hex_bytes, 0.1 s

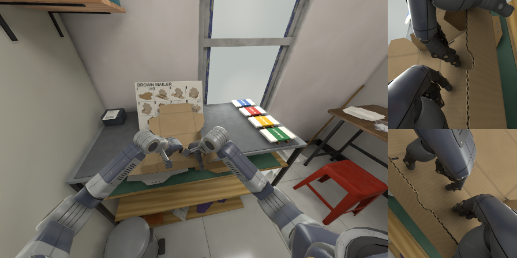R 7 508 405, 1 100 -5, -50 5 86, 96, tips 15 -11 123, 21 104 125, 4 105 125, -12 107 122, -28 103 103. L -104 511 438, -18 96 23, -76 1 -65, 49, tips 14 -3 124, 15 -89 125, 6 -44 74, -10 -40 66, -21 -39 60. Base. Camera 1354, 0 61 79, 100 0 0

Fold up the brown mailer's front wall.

7FC80980580080080000080080080080080080080980E8018008008008008008007C47FB753800800800A877FE7F480280280E7FB800800800800800800800800800800800800
